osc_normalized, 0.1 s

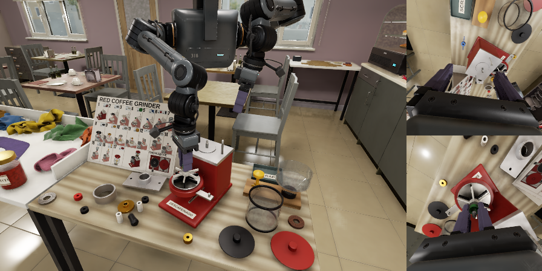R 637 -211 930, -1 0 -100, -97 -25 1, 20. L 557 -5 1098, -10 -18 -98, 87 -50 0, 94. Base. Camera 1210 -287 1344, -86 20 -47, 22 97 1

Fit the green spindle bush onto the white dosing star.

[-0.001, 0.000, -0.010, 0.000, 0.000, 0.000, 0.31, 0.000, 0.000, 0.000, 0.000, 0.000, 0.000, -1.00, 0.000, 0.000, 0.000]
